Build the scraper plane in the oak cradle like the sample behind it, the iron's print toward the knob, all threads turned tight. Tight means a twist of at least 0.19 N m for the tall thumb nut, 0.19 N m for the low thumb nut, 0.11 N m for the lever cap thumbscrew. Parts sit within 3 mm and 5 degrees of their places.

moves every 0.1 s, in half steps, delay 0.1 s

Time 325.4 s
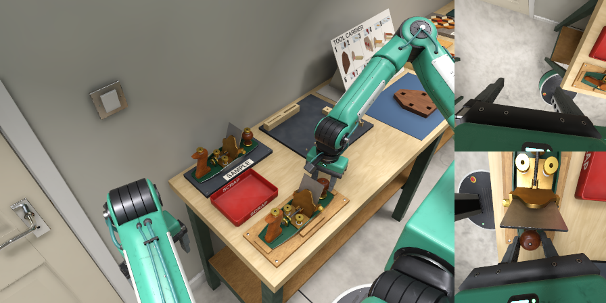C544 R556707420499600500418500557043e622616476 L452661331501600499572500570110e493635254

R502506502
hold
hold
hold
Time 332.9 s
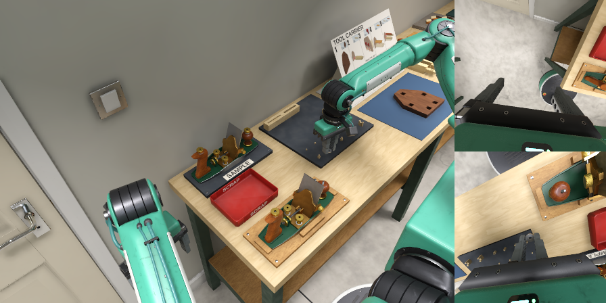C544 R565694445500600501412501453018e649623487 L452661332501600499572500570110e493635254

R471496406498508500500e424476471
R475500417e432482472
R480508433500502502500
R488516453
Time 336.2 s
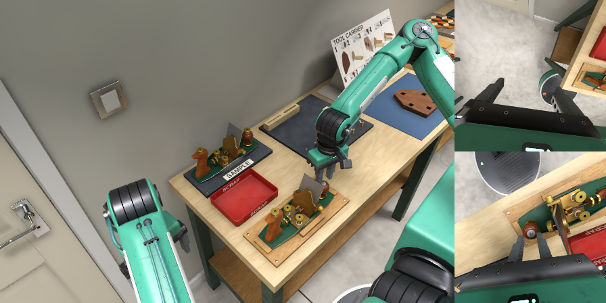C544 R557698422499600500410499457028e629618480 L452661331501600499572500570110e493635254

R531490580500514500508
R533496592500520500500e574512525
R536500597502528500500e575512521
R536504597502532500500e573518519
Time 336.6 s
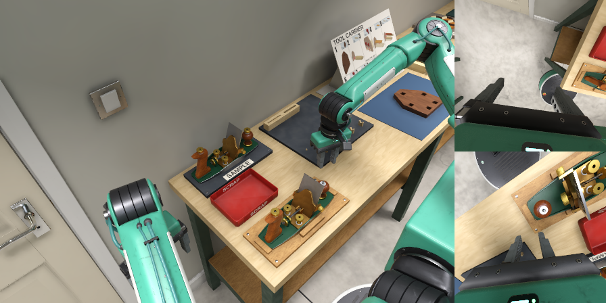C544 R562696438499600499406499466036e641621485 L453661332501600499572500570110e493635254

R536506597500532500500e568520516
R536506599500532500500
R536506599502532500500
R536508597502532500500
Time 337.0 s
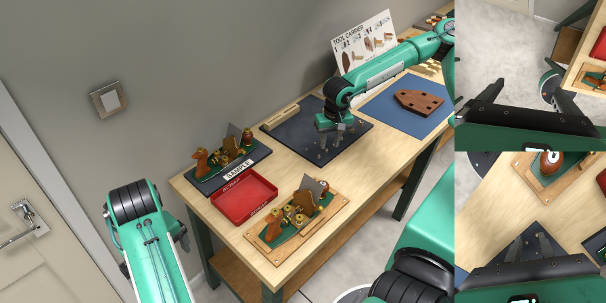C544 R570698462500600500400500493036e661626489 L452661332501600500572500570110e493635254

R534508598500532500500e550518505
R536508597500534500500
R536506597502534500500
R536508599502532500500
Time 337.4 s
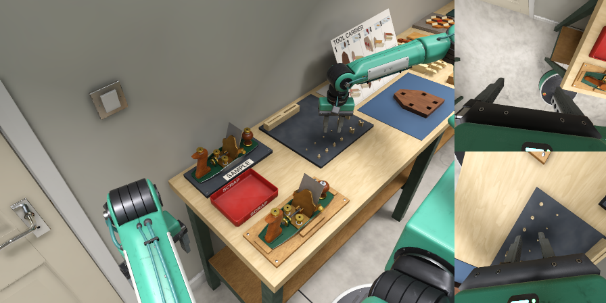C544 R577699481500600500401500515036e669629490 L452661332501600500572500570110e493635254

R536508599502532500500e527516501
R536506597500532500500e520512500
R534506598500532500500e514512501
R534510598502532500500e509516504
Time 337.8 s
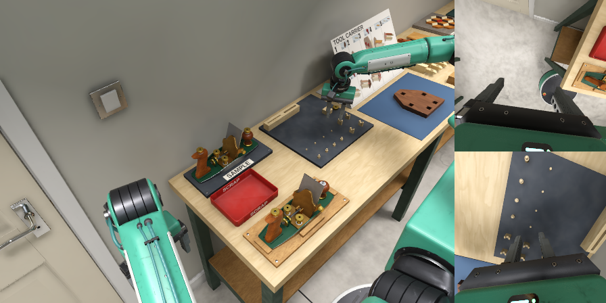C544 R584701503500600500408500539036e677633491 L453661332501600499572500570110e493635254

R533512596502530500500e503518506
R533514594502526500500e499514504
R531516584502520500500e493514505
R525516569502512502500e491512506
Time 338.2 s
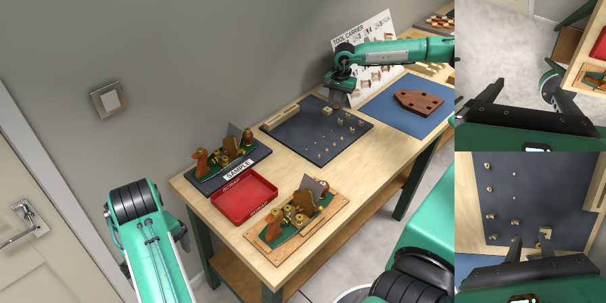C544 R591704524500600500419500559036e678637492 L453661332501600499572500570110e493635254

R517522550
R511526528502502500500
R506524511
R503518504
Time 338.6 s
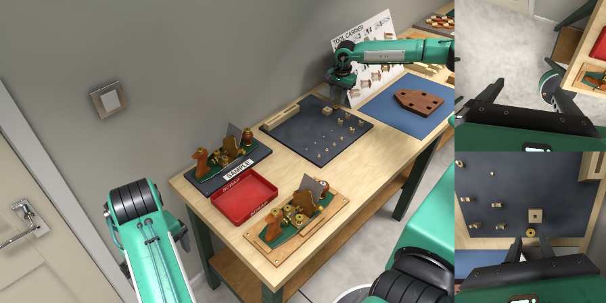C544 R595709536500600501423500563036e677640492 L453661332501600499572500570110e493635254

R502510500
hold
hold
hold
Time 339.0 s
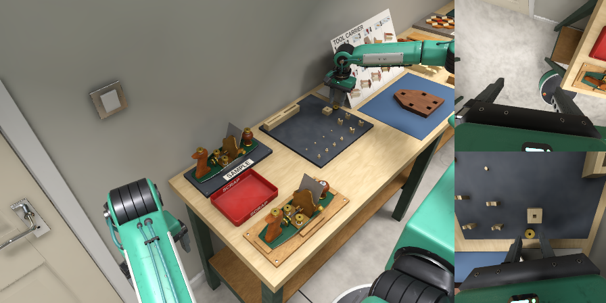C544 R595712537500600501423500563036e677641493 L453661332501600499572500570110e493635254

hold
R500512498
R499524496498500502500
R499526496
R502518498
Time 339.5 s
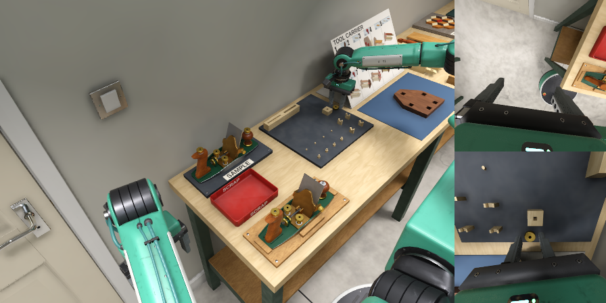C544 R595716536500600500423500563036e677642493 L453661332501600499572500570110e493635254

R502508498
hold
hold
R502500500500500500464
hold
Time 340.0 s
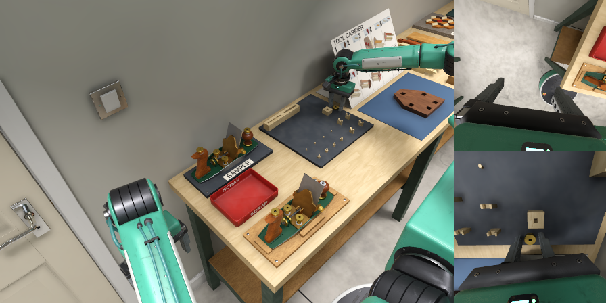C544 R595718536500600500423499563036e677643493 L453661332501600499572500570110e493635254

hold
hold
hold
hold
R502484500
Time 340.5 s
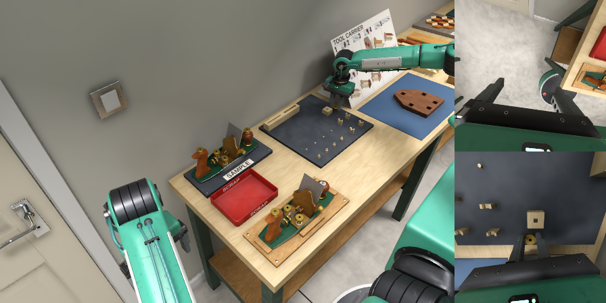C544 R595718536500600500423499563024e677643493 L453661332501600499572500570110e493635254

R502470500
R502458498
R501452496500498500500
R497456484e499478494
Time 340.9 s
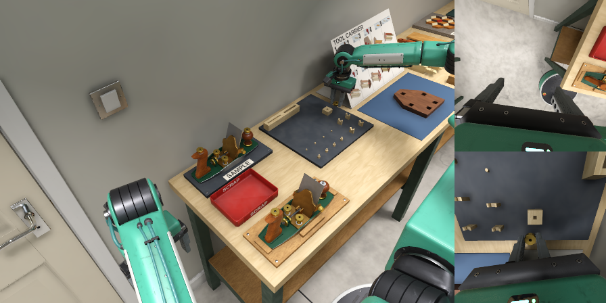C544 R595711536500600500423500563024e677642493 L453661332501600499572500570110e493635254

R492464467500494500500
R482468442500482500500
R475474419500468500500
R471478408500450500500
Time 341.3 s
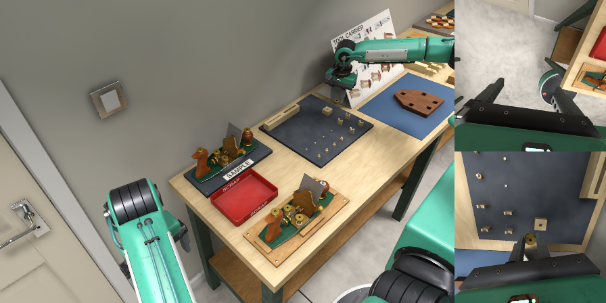C544 R592704527500600501417499555024e679638492 L453661332501600499572500570110e493635254

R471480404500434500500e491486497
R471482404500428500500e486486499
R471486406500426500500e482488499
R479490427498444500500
